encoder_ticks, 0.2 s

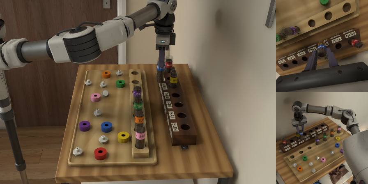R joints 10 105 -87 75 -76 96 -122, 767 283 157, 0 0 -100, -14 99 0, 29. Torso joints 601. Base. Camera 939 -804 696, -20 83 -53, 97 25 2
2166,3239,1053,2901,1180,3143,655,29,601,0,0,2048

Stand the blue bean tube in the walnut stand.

2197,3229,1047,2855,1165,3144,575,23,601,0,0,2048
